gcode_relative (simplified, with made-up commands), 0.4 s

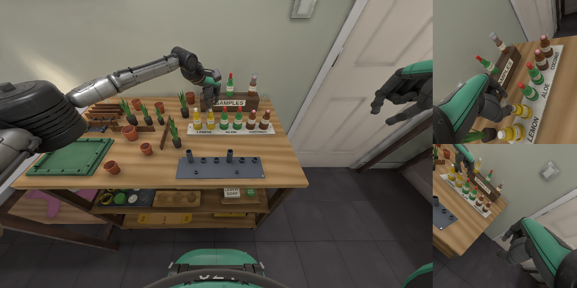R 387 -369 273, 0 0 -100, 98 18 0, 10, tips 15 29 125, 15 65 125, 6 43 74, -10 40 66, -21 39 59. L 655 16 124, 0 0 -100, -80 60 0, 9, tips 14 -29 123, 15 -64 126, 6 -44 74, -10 -40 66, -21 -39 59. Base. Head 0 42. Camera 127 0 464, 67 0 -75, 0 -100 0

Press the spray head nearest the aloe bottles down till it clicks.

T1 G91 G1 X0.0 Y0.0 Z0.0 A0.0 B0.0 C0.0 S10.3
T2 G91 G1 X0.1 Y0.1 Z7.5 A0.0 B0.0 C0.0 S9.2
T2 M100 (thumb) 1.6 0.0 0.8
